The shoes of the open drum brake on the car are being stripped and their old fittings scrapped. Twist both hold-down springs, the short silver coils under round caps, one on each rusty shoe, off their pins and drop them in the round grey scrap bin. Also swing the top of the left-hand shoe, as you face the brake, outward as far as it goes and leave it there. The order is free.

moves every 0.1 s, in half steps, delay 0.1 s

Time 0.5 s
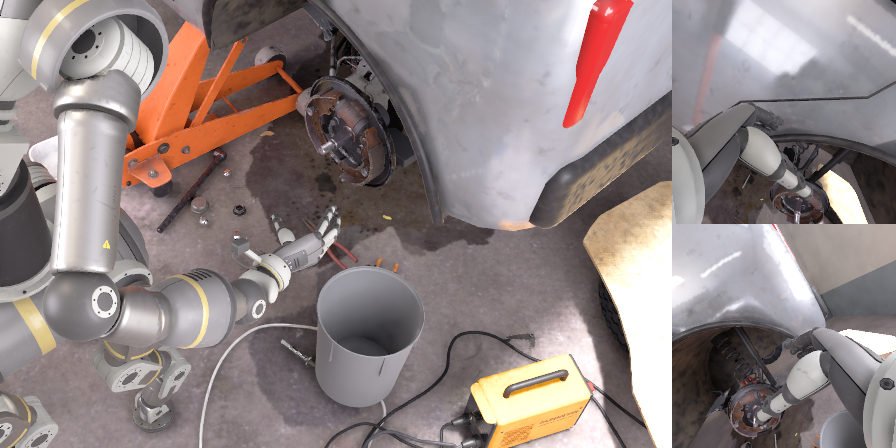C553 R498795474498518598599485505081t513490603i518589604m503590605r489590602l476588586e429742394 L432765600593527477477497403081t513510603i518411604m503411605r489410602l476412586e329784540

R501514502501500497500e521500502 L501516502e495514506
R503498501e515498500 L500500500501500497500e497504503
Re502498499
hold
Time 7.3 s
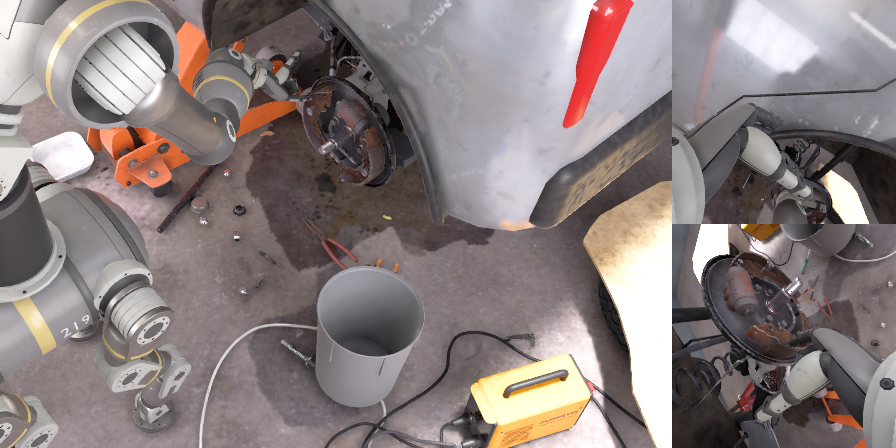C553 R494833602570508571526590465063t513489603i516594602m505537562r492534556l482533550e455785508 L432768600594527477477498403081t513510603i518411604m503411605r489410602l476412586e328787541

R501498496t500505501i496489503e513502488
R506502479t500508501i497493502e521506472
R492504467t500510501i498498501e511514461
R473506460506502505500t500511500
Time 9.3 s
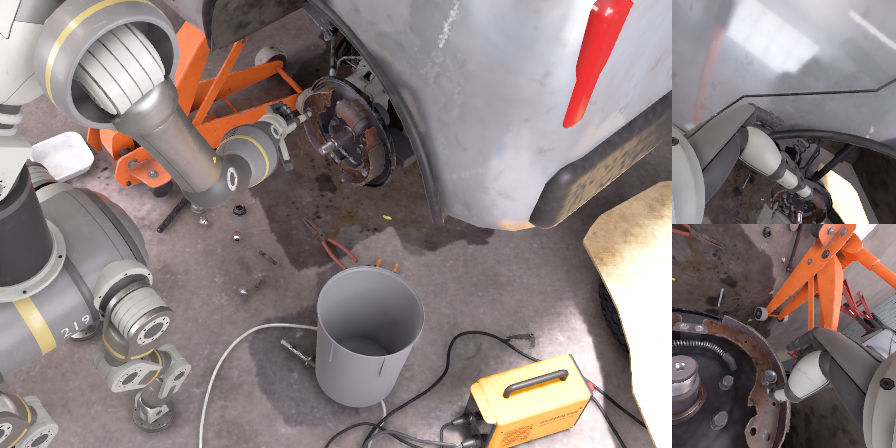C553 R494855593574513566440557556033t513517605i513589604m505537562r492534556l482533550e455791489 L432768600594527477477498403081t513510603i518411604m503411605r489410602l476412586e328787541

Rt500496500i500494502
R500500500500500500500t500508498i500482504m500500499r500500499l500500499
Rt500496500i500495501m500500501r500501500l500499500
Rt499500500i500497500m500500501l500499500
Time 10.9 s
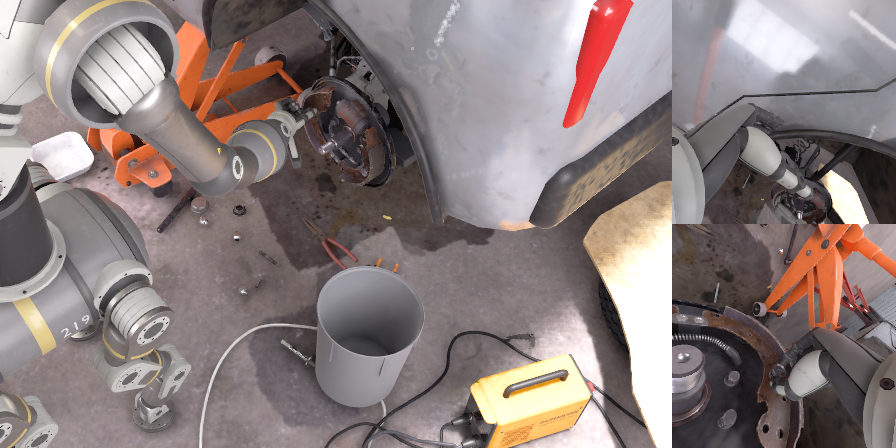C553 R498854596574512566440556557006t513527603i513554604m505537561r492533555l482533549e458789494 L432768600594527477477498403081t513510603i518411604m503411605r489410602l476412586e328787541

Rr500500501l500500501
hold
Rt500499500
Rt500504500i500496500
Rt500505500i500494500
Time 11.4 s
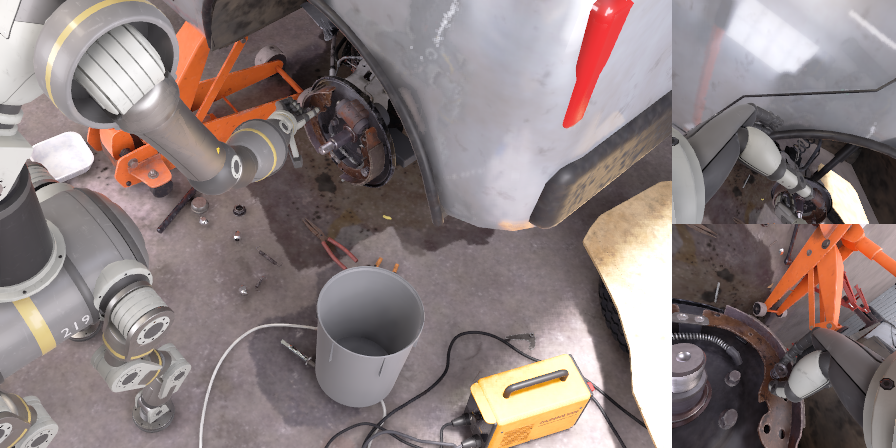C553 R499854596574513566440556557013t512521604i513557606m505537562r492534556l482533550e458789495 L432768600594527477477498403081t513510603i518411604m503411605r489410602l476412586e328787541

Ri500493500
Rt500504500i500497499
Rt500504500i500499499
Rt500504500
Rt501502499i501494499
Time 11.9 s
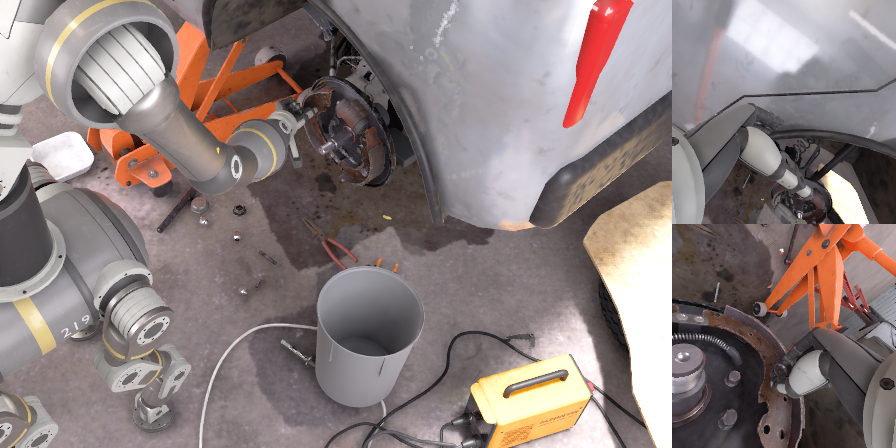C553 R499854596574513566440556557006t512527605i513554606m505537563r492534556l482533550e458789495 L432768600594527477477498403081t513510603i518411604m503411605r489410602l476412586e328787541

Rt502514495i503481494m500500498r500500498l500500498
Rt504525488i506471486m500500497
Rt504530485i507467482r500500497
R499502496494498495500i507469483m500500497l501500498
R499504496482498483500m500500497r500500498
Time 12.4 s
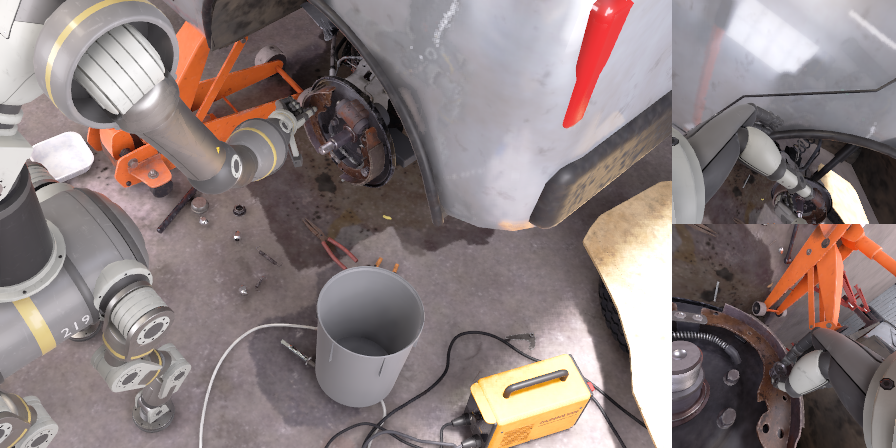C553 R499854596574512566440556557001t513530603i513550605m505537560r492533554l482533549e458789495 L432768600594526477477498403081t513510603i518411604m503411605r489410602l476412586e328787541

R501504496470498472500r500500498l501501498e531488499
R501504496466498467500t503529485m500500497r500500498l500500498
R502506493470500472500
R502506493483500485500m500500497r500500498l500500498
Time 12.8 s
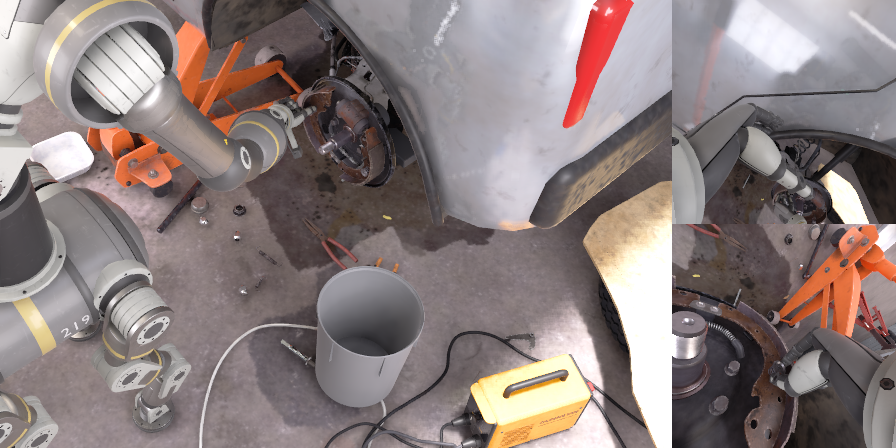C553 R498854597575510566450575544001t516530604i513550605m505537557r492533551l483533546e463787496 L432768600594527477477498403081t513510603i518411604m503411605r489410602l476412586e328787541

hold
hold
R503506491489500491500t499528485m500501498r500501498l500501499
R505506488479500481500
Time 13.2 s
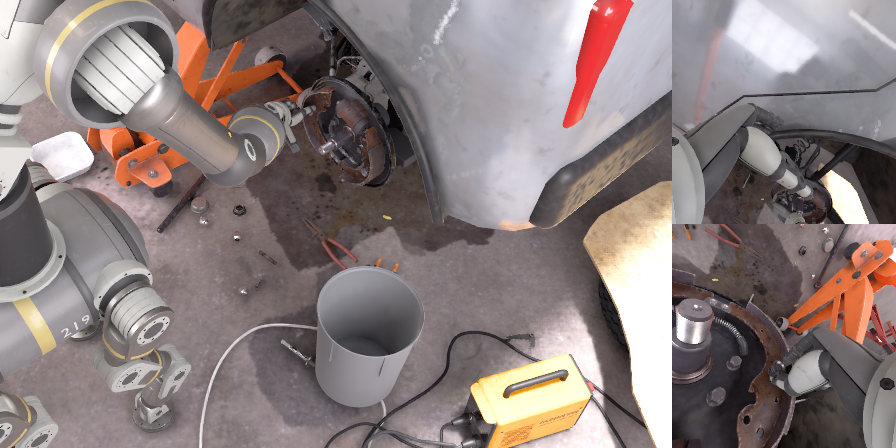C553 R498854597575510565456581538001t516530604i513550605m506537554r492533549l482533544e465786497 L432768600594527477477498403081t513510603i518411604m503411605r489410602l476412586e328787541

R507508487476500478500e516490512
R507506487477500480500e512490513
R507506487483500486500
Rt506526487i507468482r499501499l500501499
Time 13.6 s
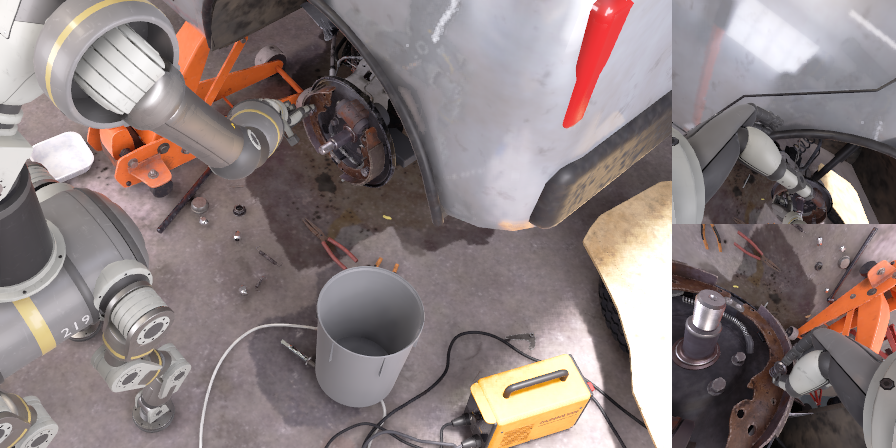C553 R499854596576509565468591525000t509532603i513551605m506538553r492534548l482534544e467784500 L432769600594527477477498403081t513510603i518411604m503411605r489410602l476412586e328787541

hold
hold
Rt511526487r500501500
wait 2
R502500493t505514495i503483493
R500500494t499500500i500499500
R498500494i500501500
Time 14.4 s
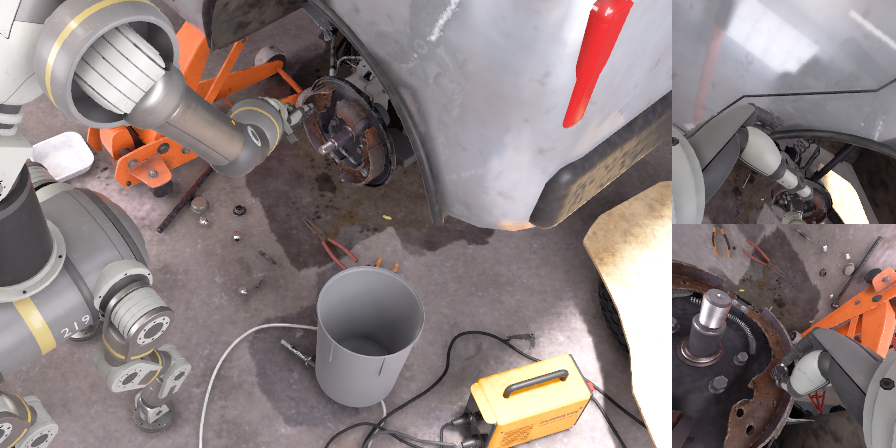C553 R499854596576509565468592523000t507532603i513551605m506538553r491536547l482535543e467784501 L432768600594526477477498403081t513510603i518411604m503411605r489410602l476412586e328787541

R499498496502500499500t500500499r500499500
R498498501503500501500t501500499i500499499
R498500501504500505500i500499499
R498500501518502517500t501498500i500501499
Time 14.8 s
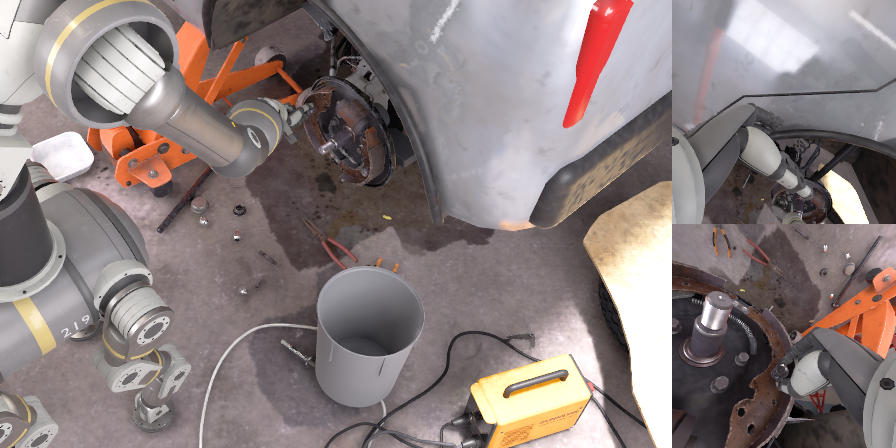C553 R499854596576509565468592524004t506530602i513554606m506538553r492535547l482535543e467784500 L432768600594527477477498403081t513510603i518411604m503411605r489410602l476412586e328787541

R499500498533504532500t501498500
R499500498542504539500t501497500
R502498499539502538500
R499500498524500524500t506500501i500497499m500499509r500499508l501498507
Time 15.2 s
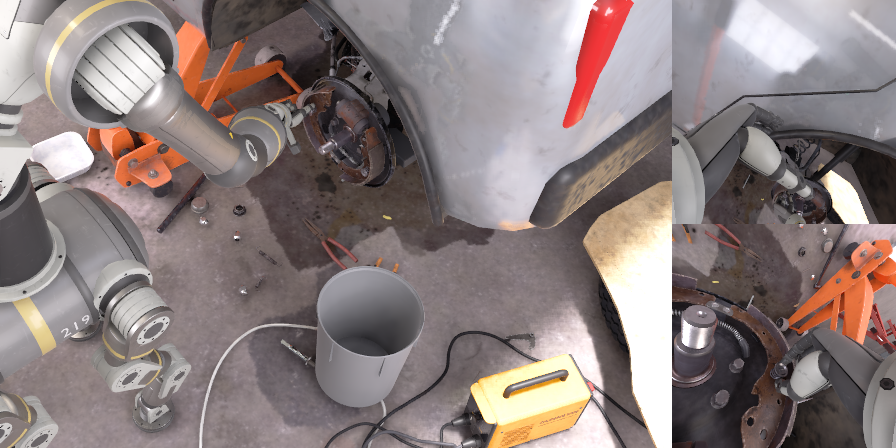C553 R499854596575511565452576543007t507527602i513555605m506538553r492535547l482535543e464787496 L432768600594527477477498403081t513510603i518411604m503411605r489410602l476412586e328787541

Rt507509499i502489497m500499507r500499506l501498505
Rt506518495i503480493m500499504r500500503l500499503
Rt504519493i504480492m500500497r500500498l500500498
Rt502517493m500500497
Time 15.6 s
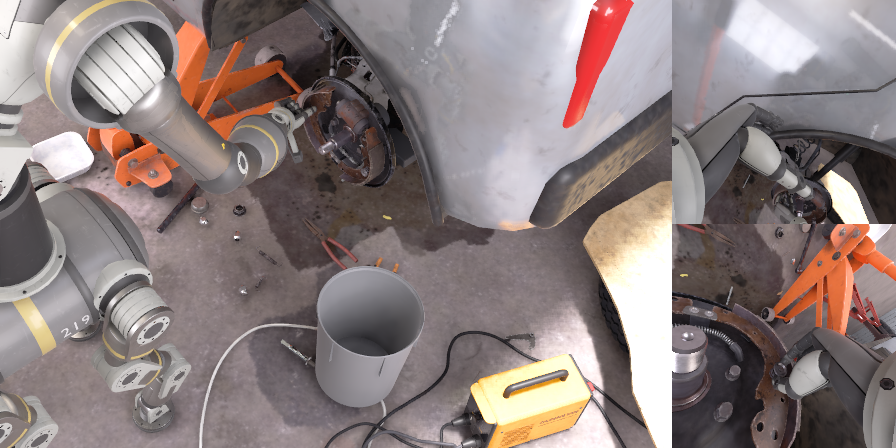C553 R499854596574512566444566551002t512530603i513552604m506537559r492534552l482533547e460788495 L432768600594527477477498403081t513510603i518411604m503411605r489410602l476412586e328787541

Rt502515494i503482493m500500497r500500498l501501498
R501504496495500497500t503513495i500484494m500500497r500500498l501501498
R499504496479500479500t505512496i500485494r500500498
R499502496460498460500t505512496i501486495r500501498l500500498
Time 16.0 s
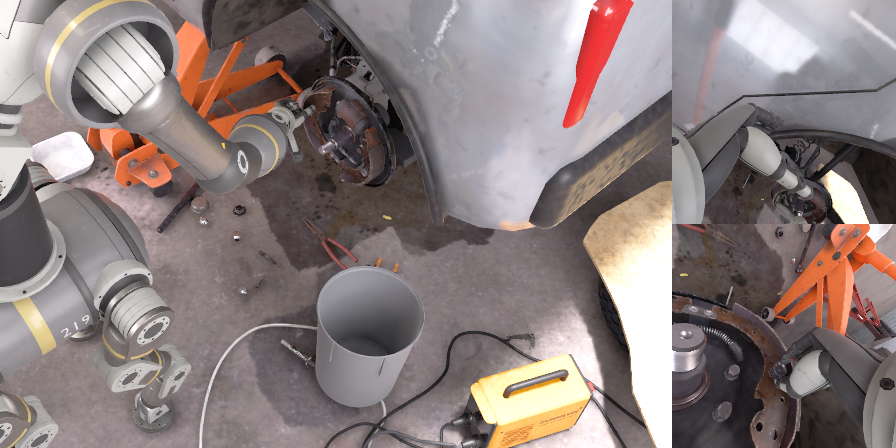C553 R499854596574512566444566550000t510531602i514551604m506537555r492534550l482534545e461788495 L432768600594527477477498403081t513510603i518411604m503411605r489410602l476412586e328787541

R500502494449496451500t505512496m500501499e530478528
R502504493446494450500t503512496i501487495m500501499l499501499
R502504493446492450500t503511496r500501499
R502502493446490450500
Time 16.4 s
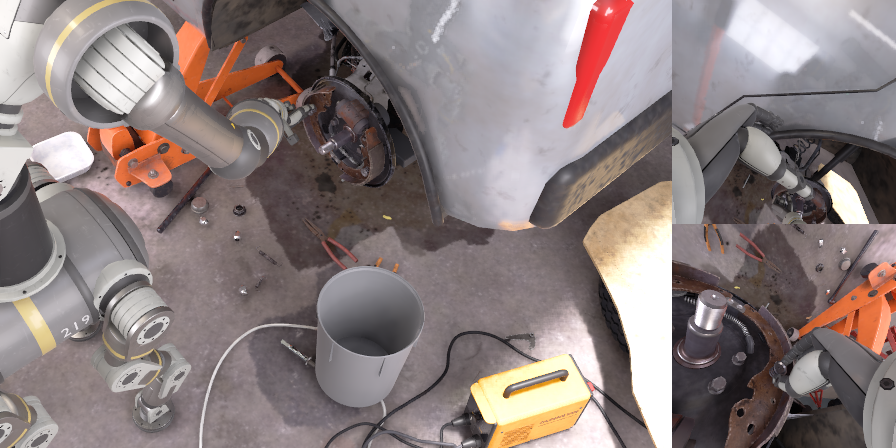C553 R498854596575508565470593522002t512531603i513552605m506537553r492535548l482534543e466784501 L432768600594526477477498403081t513510603i518411604m503411605r489410602l476412586e328787541

R504500492445486452500e475496535
R506498492444484455500
R501500496442484457500
R499498496446486461500
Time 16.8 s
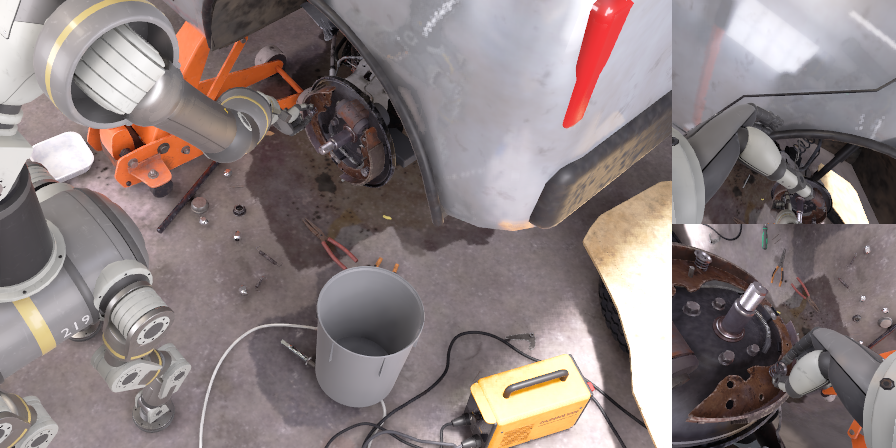C553 R498854596571509570505598482002t512531603i513552604m506538553r492535547l481535543e462782509 L432768600594527477477498403081t513510603i518411604m503411605r489410602l476412586e328787541

R496498495464490474500
R496498495486496490500
R499498496497500497500t502512496r499501499
hold
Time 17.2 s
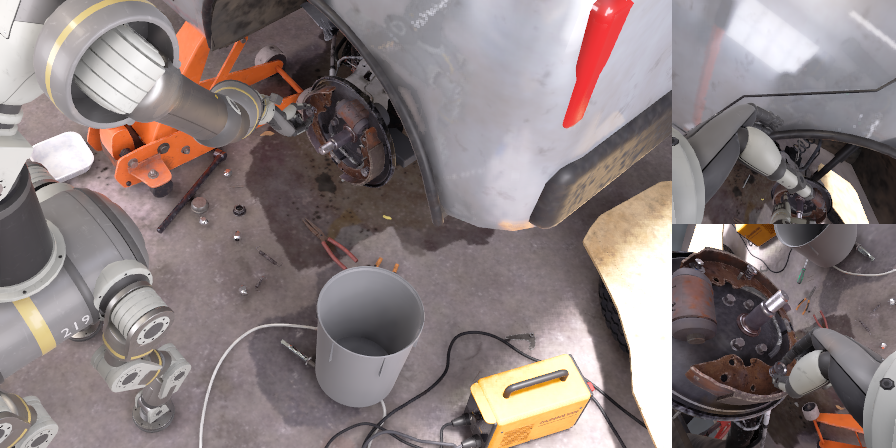C553 R498854595568514572526587458002t512530603i513552604m506538553r492535547l481535543e457781515 L432768600594527477477498403081t513510603i518411604m503411605r489410602l476412586e328787541

hold
R488500489
R476500478
R467502462498498501500
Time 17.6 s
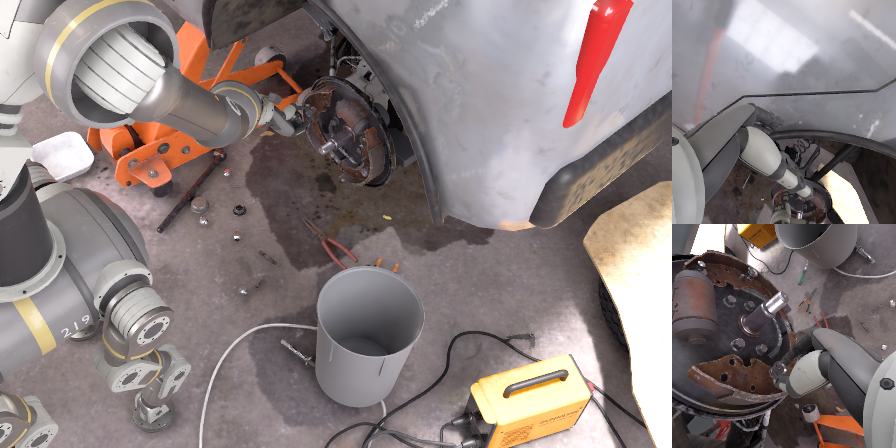C553 R497854594568514572527586458001t511531603i513552604m506538553r491536547l481535543e457781513 L432768600594526477477498403081t513510603i518411604m503411605r489410602l476412586e328787541

R463504449496496501500e503534424
R466508425489492499500e500538406
R473512408484488497500e510528398
R488518397482486495500e516518398
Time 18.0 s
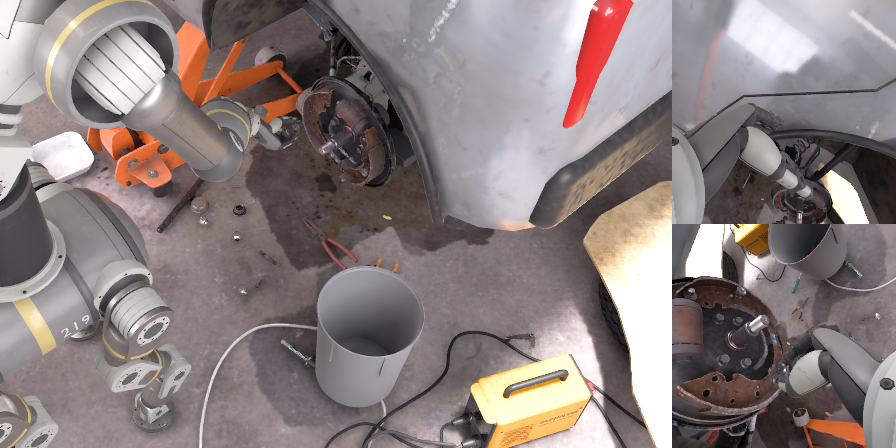C553 R490855582566517573528585455001t512531603i513551604m506538553r491536547l481535543e459788498 L432768600594527477477498403081t513510603i518411604m503411605r489410602l476412586e328787541

R504528394478486496500e512512400
R524534396478486496500e518502412
R538540400480486496500e528492428
R548542405482486495500e529486440
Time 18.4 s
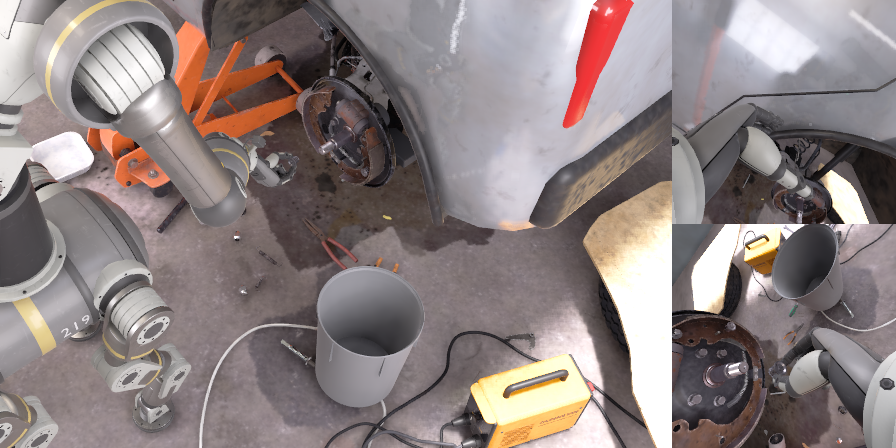C553 R490861560559527576536576445001t512531603i513551604m506538553r491536547l481535543e462791476 L432768600594527477477498403081t513510603i518411604m503411605r489410602l476412586e328787541

R553544408480486496500e528486449
R555546409480486496500e527484458
R555546409480488498500e524484463
R555544409482488497500e520486471
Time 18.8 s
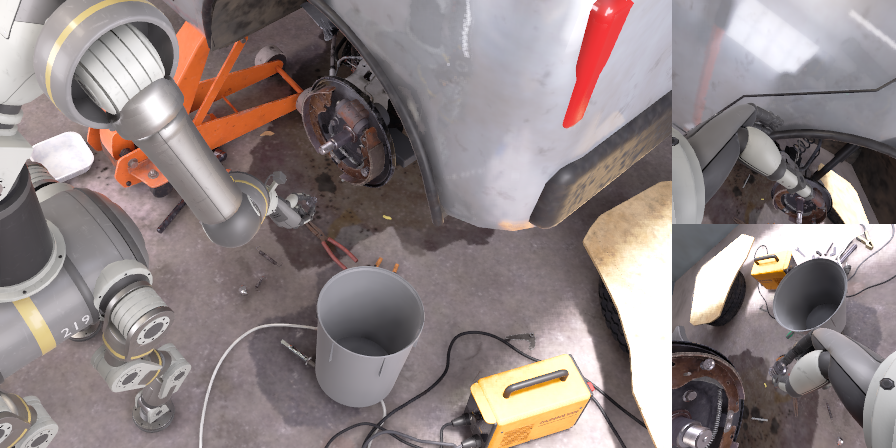C553 R501871539551537577545566439001t512531603i513551604m506538553r491536547l481535543e469787465 L432768600594527477477498403081t513510603i518411604m503411605r489410602l476412586e328787541

R555544409482488497500e516488476
R555544409480488498500e512490484
R553544410480488498500e508494491
R551544415480486498500e503498501
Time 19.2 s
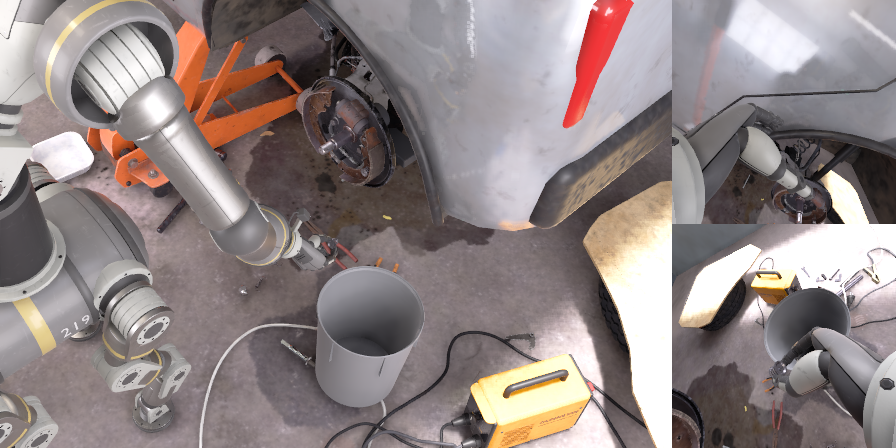C553 R515882517544548576552555435001t512531603i513551604m506538553r491536547l481535543e472785459 L432768600594527477477498403081t513510603i518411604m503411605r489410602l476412586e328787541

R549540417482488497500e497504511
R543534430484490497500e494508521
R533528445487492498500
R518516469t501512496i502487496
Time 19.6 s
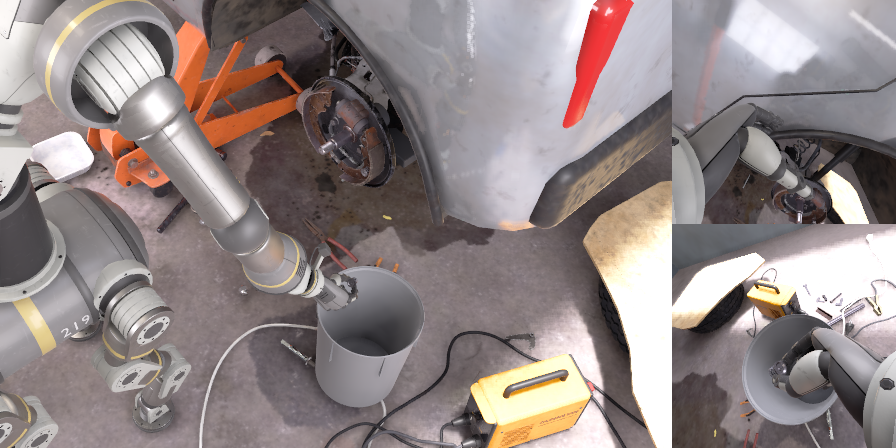C553 R524890502540555573559546433001t512531603i513551604m506538553r491536547l481535543e472785462 L432768600594527477477498403081t513510603i518411604m503411605r489410602l476412586e328787541

R507504489
hold
hold
hold
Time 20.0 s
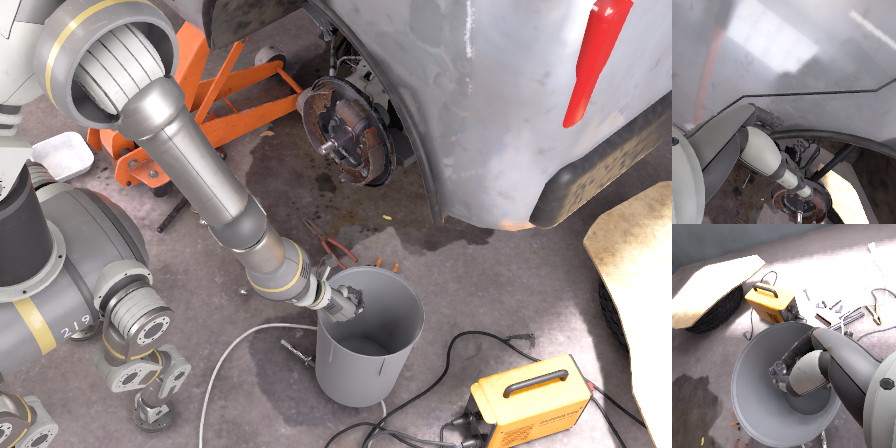C553 R526892498538557572560544433001t511531603i513551604m506538553r491536547l481535543e471786464 L432768600594527477477498403081t513510603i518411604m503411605r489410602l476412586e328787541

hold
Rt501507498i501493498
Rt501500500i500499500
Rt500499500i500501500
hold
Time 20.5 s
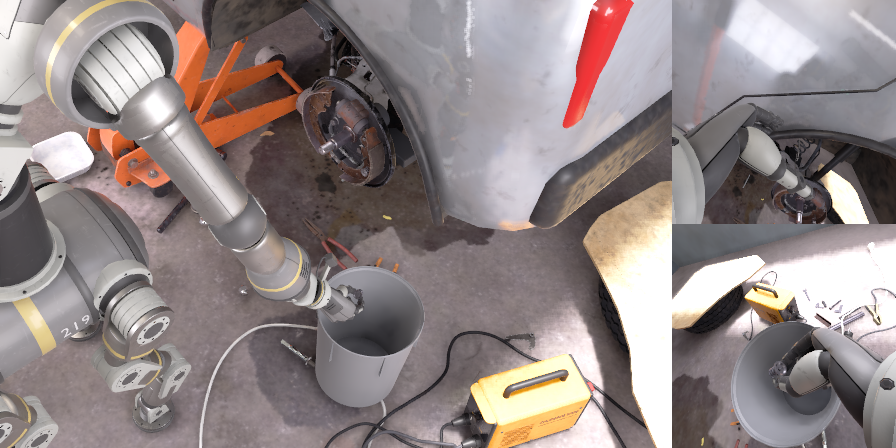C553 R526892498539558572560544433003t511530603i513552605m506538553r491536547l481535543e471786464 L432768600594527477477498403081t513510603i518411604m503411605r489410602l476412586e328787541

Rt500500499i500501500
Rt500499500
Rt500497500i500503500
hold
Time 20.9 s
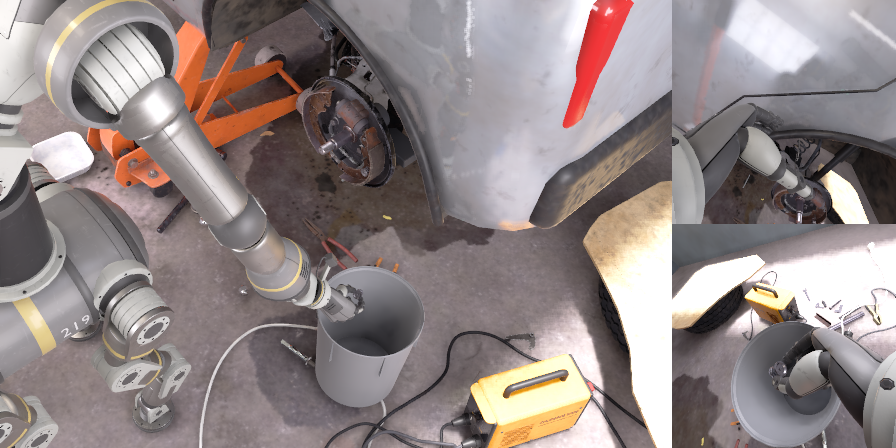C553 R526892498538558572560544433005t511528603i513554605m506538553r491536547l481535543e471786464 L432768600594527477477498403081t513510603i518411604m503411605r489410602l476412586e328787541

hold
hold
hold
Rt501497500m500499503r500499503l501499502
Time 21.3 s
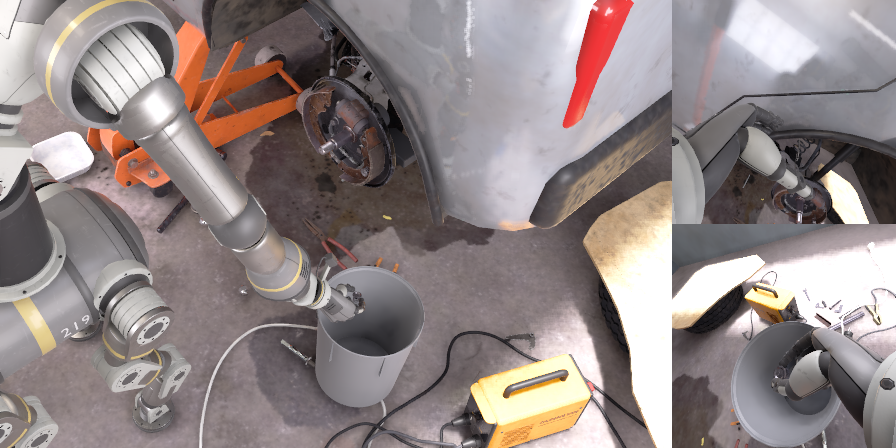C553 R526892498539558572560544433009t511526603i513556605m506538553r491536547l481535543e471786464 L432768600594527477477498403081t513510603i518411604m503411605r489410602l476412586e328787541

Rt501496501m500499506l500499502
Ri500501500m500499507r500498506l501498505
Rt501497501r500500504l500499502
Rm499500504r500500503l501498503
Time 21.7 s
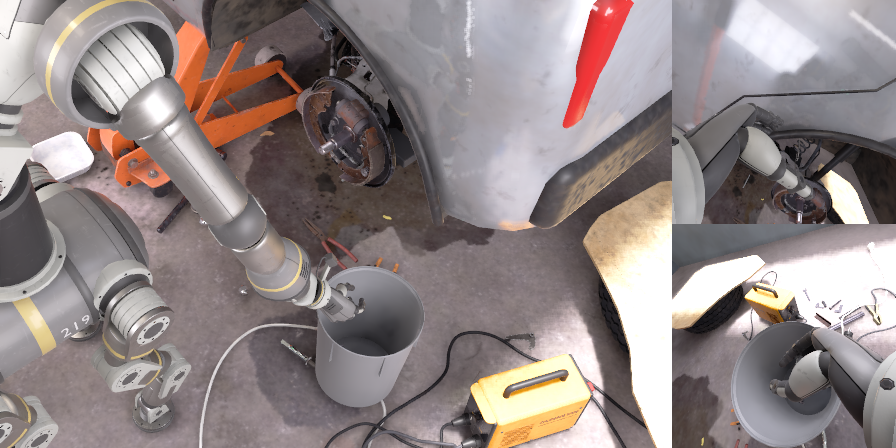C553 R526892498539558572560544433012t511522604i513557605m506536558r491535550l481534545e471786464 L432768600594527477477498403081t513510603i518411604m503411605r489410602l476412586e328787541

R495492512509506508500r500500502l501499502
R492484528521514514500
R492476540529520520500r500500502
R490472547533522525500l500500501
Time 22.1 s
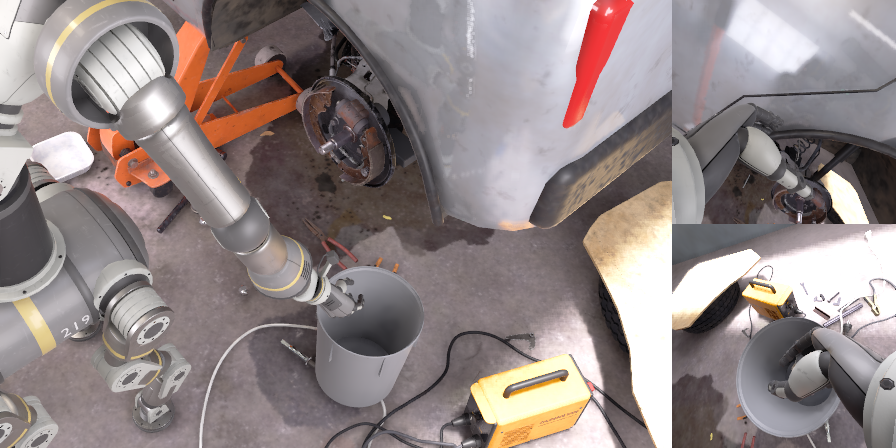C553 R525890501539554574554552434014t512521605i513558605m505536562r491534554l482532549e473785461 L432768600594526477477498403081t513510603i518411604m503411605r489410602l476412586e328787541

R488468550536524526500r500500501
R487468550536524528500
R487470552536524528500r500499501e515486487
R489470552538524526500e512490492
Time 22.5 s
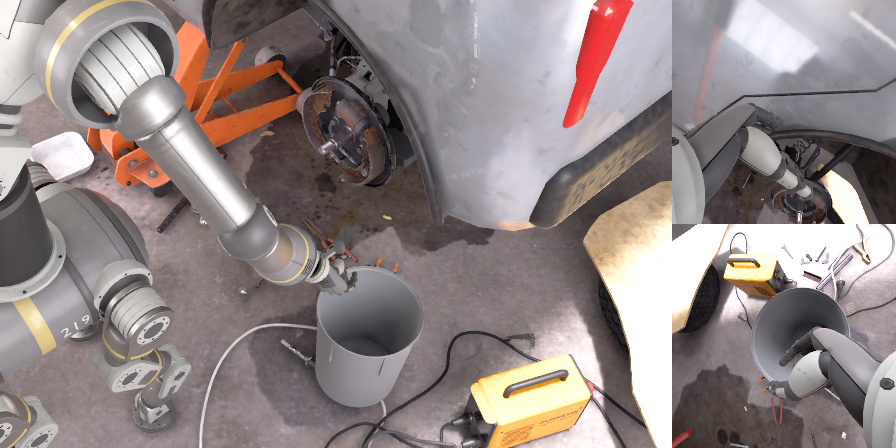C553 R523883511543542579530577443014t512521605i513558605m505536562r491534555l482532550e476782455 L432768600594526477477498403081t513510603i518411604m503411605r489410602l476412586e328787541

R487470550538524526500e506494492
R488470548536526528500e501496491
R489470552536524528500e499498496
R488470554536524526500e503500501
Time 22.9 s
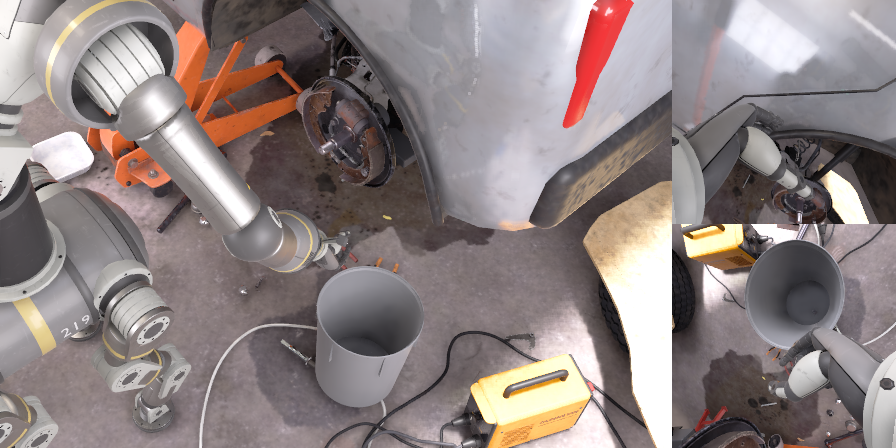C553 R520876522552530580503593464014t512521605i513558605m505536562r491534556l482532550e478780454 L432768600594526477477498403081t513510603i518411604m503411605r489410602l476412586e328787541

R488470556536524526500e504500507
R495472558536524526500e502502514
R500474565538524526500e498508526
R505478570536524526500e492512534
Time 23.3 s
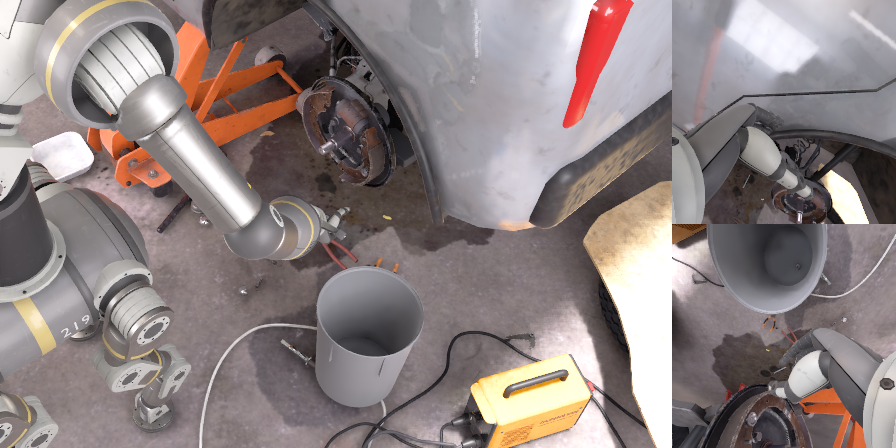C553 R519868536562519576476597496014t512521605i513558605m505536562r491534556l482532550e478780457 L432768600594526477477498403081t513510603i518411604m503411605r489410602l476412586e328787541

R517486574531522524500e491516551
R529492577528518521500e489518566
R527498567521514514500e487516565
R521500548514510510500e488512554
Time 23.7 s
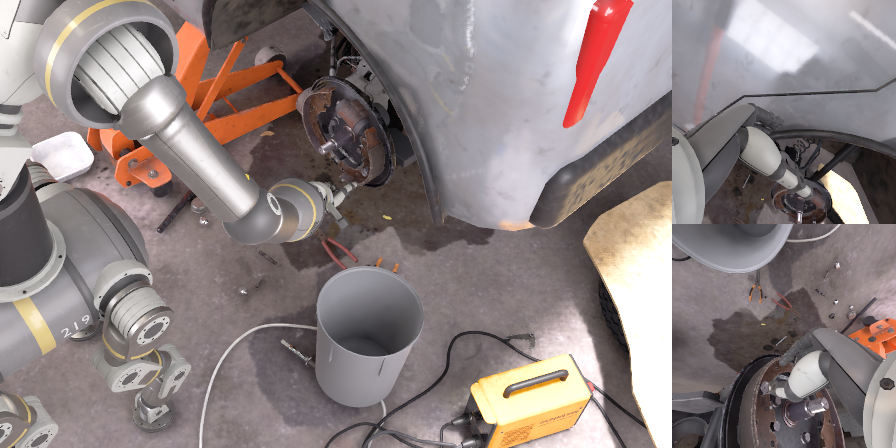C553 R522866551570514570462591519014t512521605i513558605m505536562r491534556l482532550e476783466 L432768600594527477477498403081t513510603i518411604m503411605r489410602l476412586e328787541

R512500525506506506500
hold
R500502500500500500500
hold
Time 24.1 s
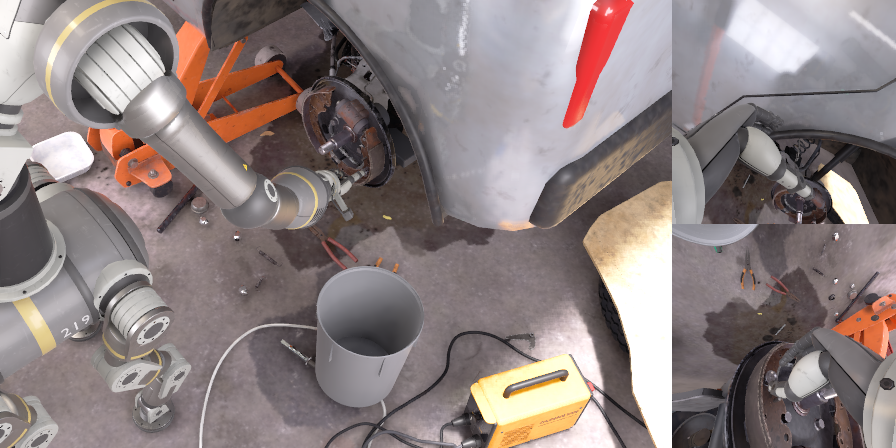C553 R525866557573514567459587527014t512521605i513558605m505536562r491534556l482532550e475785474 L432768600594526477477498403081t513510603i518411604m503411605r489410602l476412586e328787541

hold
hold
R511498509t501501500i500501500
R520498517t501506499i500497500r500500499l500501500
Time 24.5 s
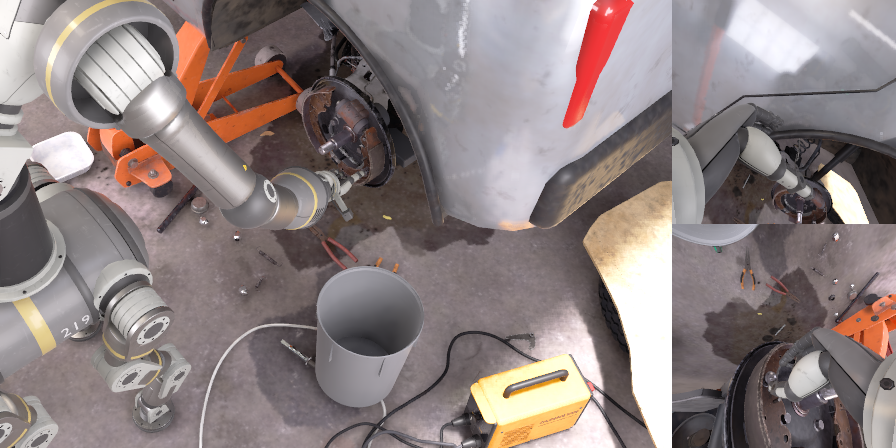C553 R525866557573513567459587527014t512521605i513558605m505536562r491534556l482532550e474785474 L432768600594527477477498403081t513510603i518411604m503411605r489410602l476412586e328787541

R519500519t500501500i499500500
R514502512t500503500i500498500
R511500509t500498500i499500500
R508500504t501497500
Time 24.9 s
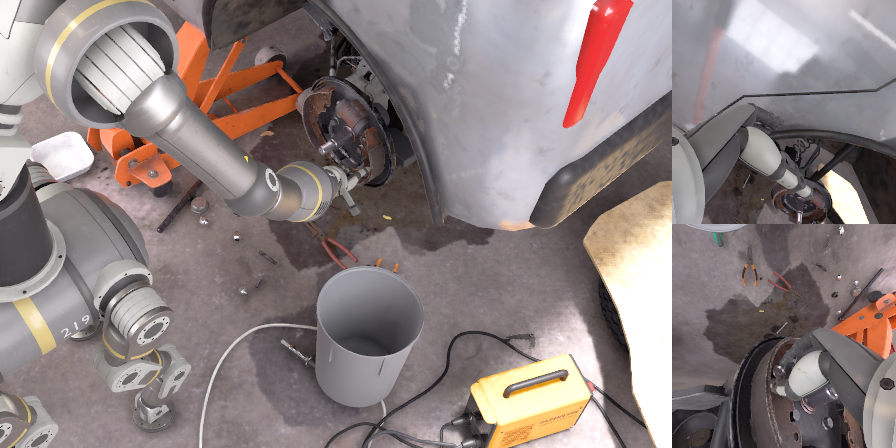C553 R529866561573513568459587527010t512524604i513557605m505536562r491534555l482533549e475784479 L432768600594527477477498403081t513510603i518411604m503411605r489410602l476412586e328787541

R505500503r500500501
Rt501496501
Rt501496501
hold
Rt501499500i500499500
Rt501504500i500496500
hold
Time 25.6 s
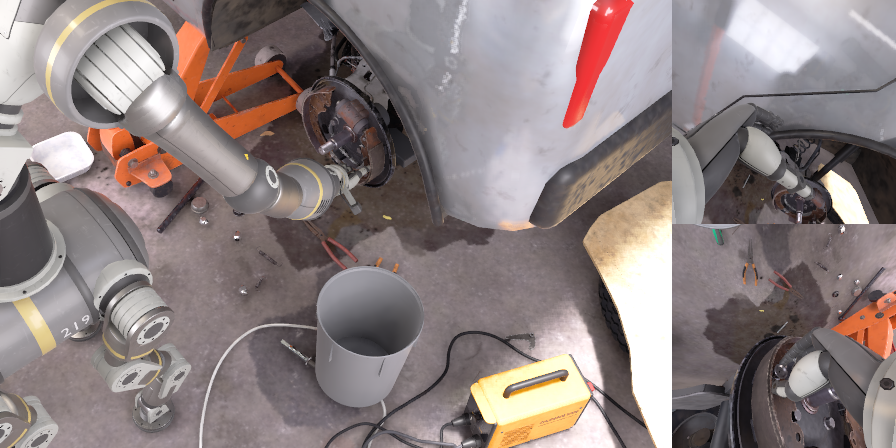C553 R530866562573513568459587527011t512523604i512557605m505536562r491533556l482533550e475784481 L432768600594526477477498403081t513510603i518411604m503411605r489410602l476412586e328787541

Ri500496500
Rt501503500i500495500
Rt501503500i501495500
Rt501500500i500499500
Rt502512496i502488495m500500499r500500498
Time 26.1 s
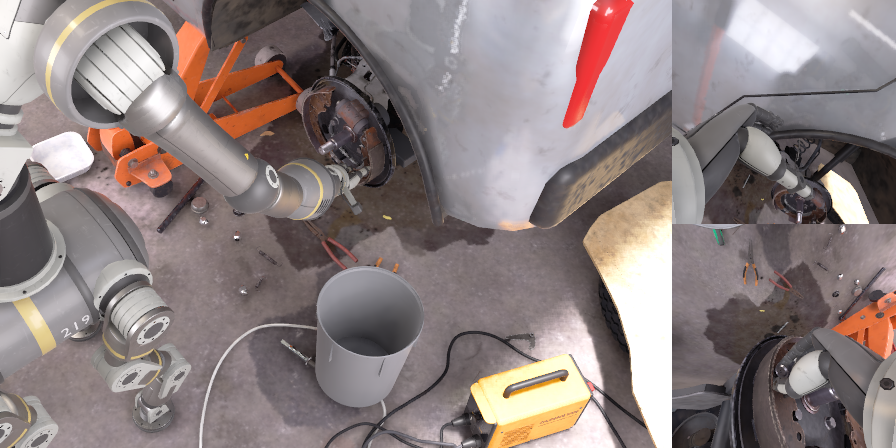C553 R530866561573513567459587527005t512527604i513553606m505536562r491533556l482533550e475784481 L432768600594527477477498403081t513510603i518411604m503411605r489410602l476412586e328787541

Rt503523490i504477489m500500497l501500498
Rt503524490i504477489r500500497
R497500499497500499500t503523490i504476489
R497500499486500488500t503525488i504473486m500500497r500500498l501500498
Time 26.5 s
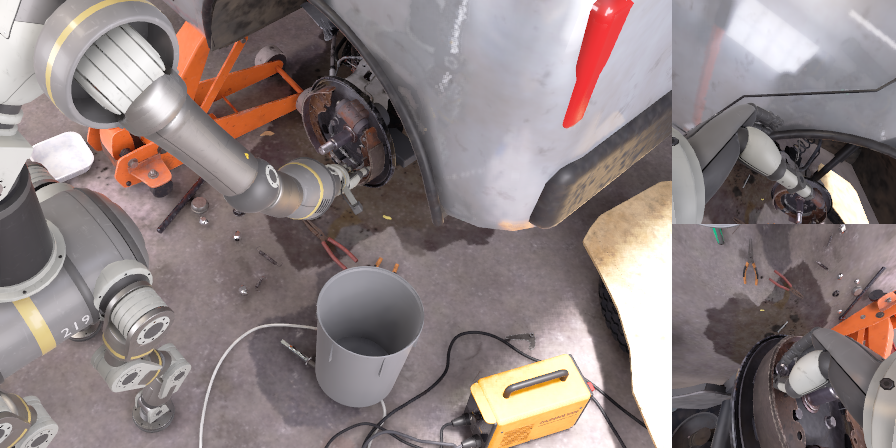C553 R530866562573513567459587527002t513529603i515551605m505536559r491533553l482533548e475784481 L432768600594527477477498403081t513510603i518411604m503411605r489410602l476412586e328787541

R499502498473500475500t503528486i504471484r500500498
R499502498468498470500r500500498l500500498e533474519
R501502496468498470500m500500497r500500498l500500498
R500502494478500482500i506471484r500500498
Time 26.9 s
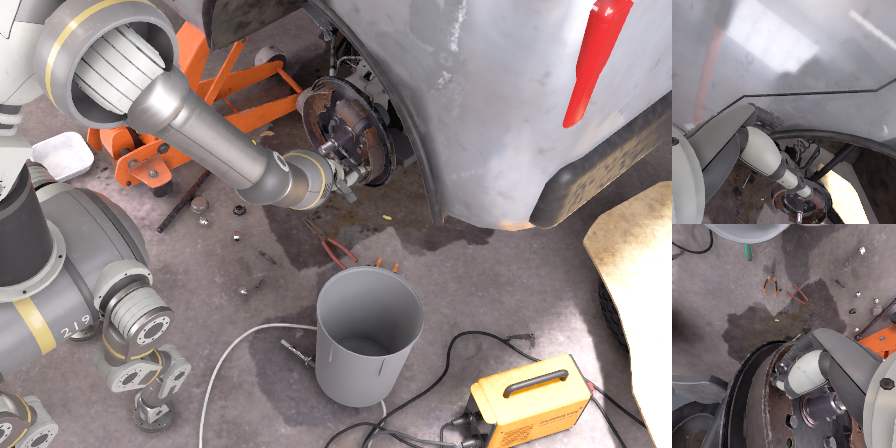C553 R530865562574512566475596510001t516530603i513551605m505536557r492533551l482533546e480781483 L432768600594527477477498403081t513510603i518411604m503411605r489410602l476412586e328787541

hold
R497500499m500501498r500501498l500501498
hold
R496500499499498498500
R496500499491498492500
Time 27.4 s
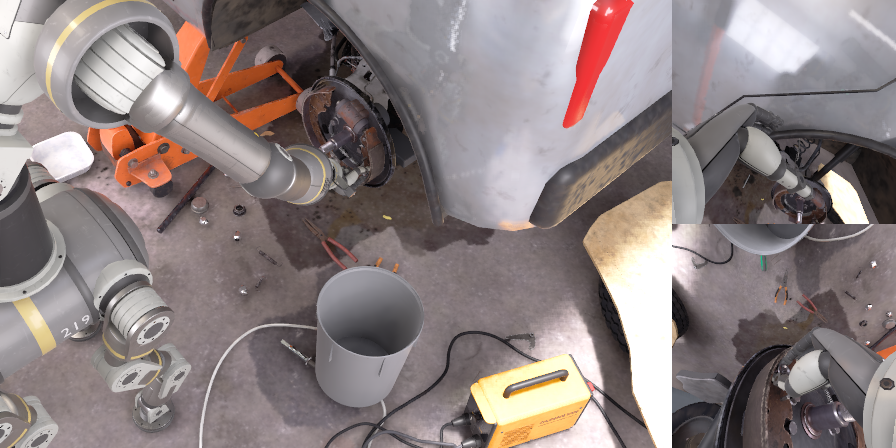C553 R531866561575513565481598503001t514531603i513551605m505537553r492534549l482534543e481779485 L432768600594527477477498403081t513510603i518411604m503411605r489410602l476412586e328787541

R496500499483498486500t501526487r500501499l500501499
R496500499478496482500
R496500499479494481500
R496500499486496490500
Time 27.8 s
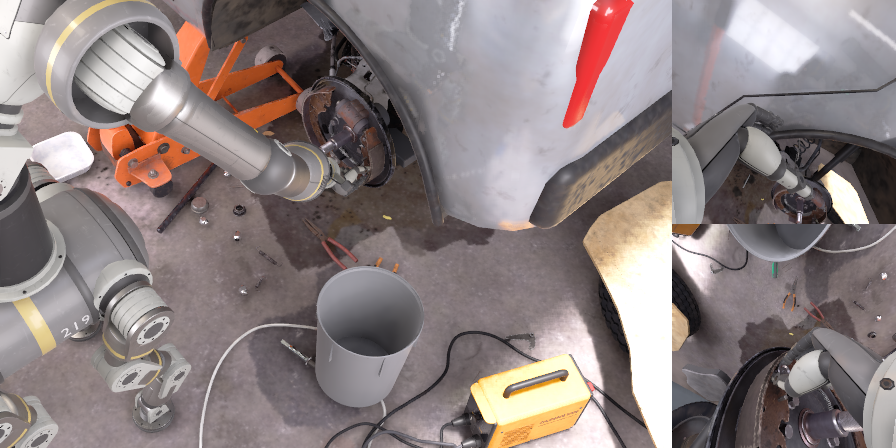C553 R530866561575512565492599490000t515531603i513551605m505538553r492535548l482535543e481779489 L432768600594527477477498403081t513510603i518411604m503411605r489410602l476412586e328787541

R497500499r500501499
hold
hold
Rt497525487
hold
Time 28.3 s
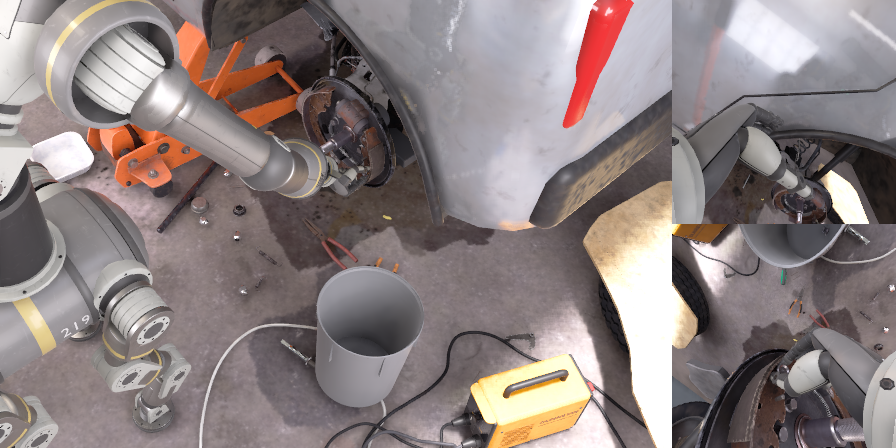C553 R530866561575513565495599487000t516531603i513551605m505538553r492536547l482535542e481779489 L432768600594527477477498403081t513510603i518411604m503411605r489410602l476412586e328787541

hold
R499500498494498494500
R499500496486496488500
hold
Rt495525487i506470483
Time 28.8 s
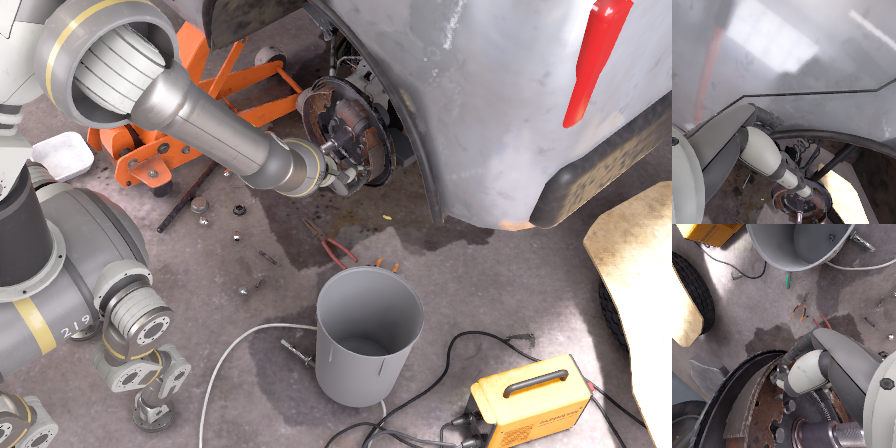C553 R530866561574512566500598481001t517531603i513551605m505538553r492536547l482535542e480779490 L432768600594527477477498403081t513510603i518411604m503411605r489410602l476412586e328787541

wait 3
R500500500500500500500 L500500500
Rt494525487
hold
hold
Rt496516493i504481491
